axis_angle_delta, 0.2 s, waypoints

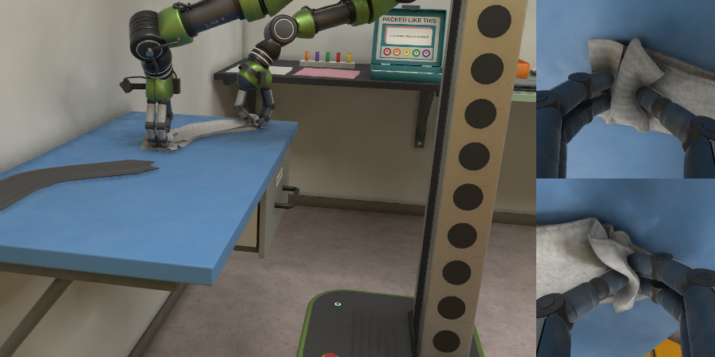R 397 -42 814, 0 0 -100, -77 -64 0, 0, tips 0 -6 138, 12 9 142, -12 9 142. L 549 204 819, 0 -1 -100, 9 -100 1, 19, tips 0 17 145, 12 -19 147, -12 -18 147. Base. Camera 113 1319 1127, 17 -93 -32, -98 -18 3

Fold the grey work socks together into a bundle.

right position: 0.5 0.4 -0.3; thumb: 0.0 1.8 -0.9; index: 0.0 -1.6 -0.7; middle: 0.0 -1.7 -0.7
left position: 0.0 -0.6 -0.3; rotation: 0.71 0.66 0.23 0.3; gripper: 0.0; thumb: 0.0 -2.0 -1.0; index: 0.0 1.7 -0.7; middle: 0.0 1.7 -0.7
base: 0.0 0.0 0.0
